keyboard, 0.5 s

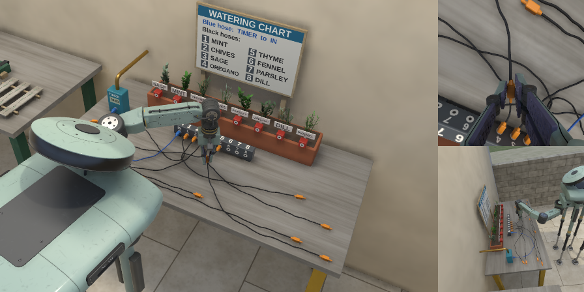R 32 1238 1277, 0 100 -1, -100 0 -7, 13. Base. Camera 1320, 4 67 74, 100 -6 0

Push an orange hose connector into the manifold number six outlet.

> d56 f7 w48 e20 x13
